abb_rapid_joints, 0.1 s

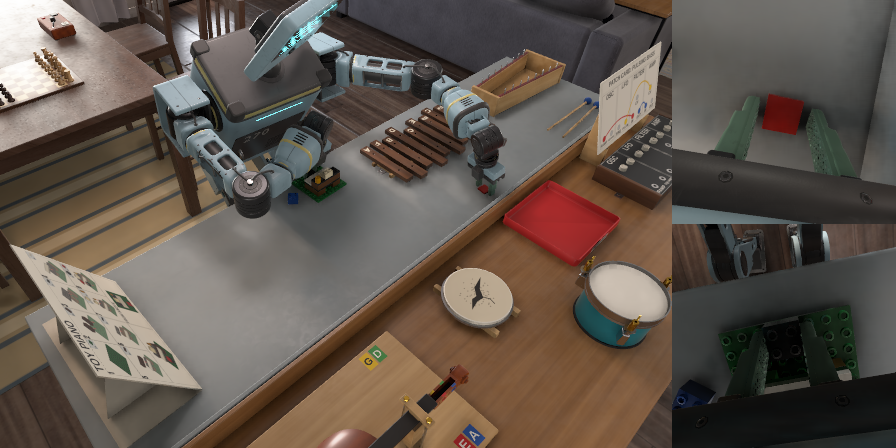R joints 113 3 -86 118 -84 93 -70, 259 46 28, -26 -2 -97, -11 99 1, 30. L joints 127 41 -104 58 84 -84 -78, 657 450 14, 2 26 -97, 100 -9 0, 45. Torso joints 295. Base. Camera 1292 -659 1039, -55 44 -71, 62 79 0
T_ROB_R: MoveAbsJ [113.0,3.1,-85.5,118.4,-84.0,93.3,-70.5], vmax, fine, tool0;
T_ROB_R: g_MoveTo 30.3;
T_ROB_L: MoveAbsJ [127.3,41.3,-104.0,57.7,83.6,-84.3,-78.0], vmax, fine, tool0;
T_ROB_L: g_MoveTo 44.9;
Set_torso [295.0];
Set_base [0.0,0.0,0.0];

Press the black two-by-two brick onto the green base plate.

T_ROB_R: MoveAbsJ [113.0,3.1,-85.7,118.4,-84.2,93.3,-70.5], vmax, fine, tool0;
T_ROB_R: g_MoveTo 45.3;
T_ROB_L: MoveAbsJ [127.4,41.3,-104.0,57.8,83.6,-84.3,-78.0], vmax, fine, tool0;
T_ROB_L: g_MoveTo 9.8;
